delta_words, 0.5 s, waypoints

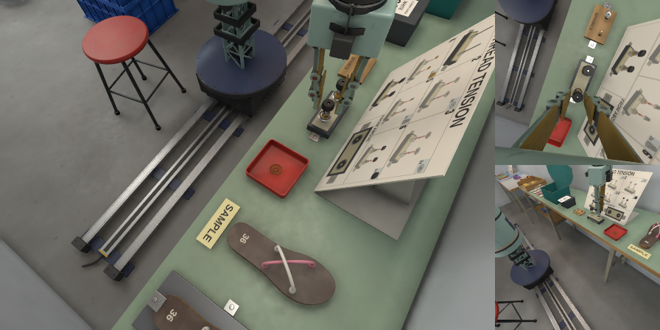R 144 519 426, 0 100 0, 93 0 -36, 37. Camera 1381, -6 89 46, 100 7 0

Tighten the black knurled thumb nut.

R ccw 48
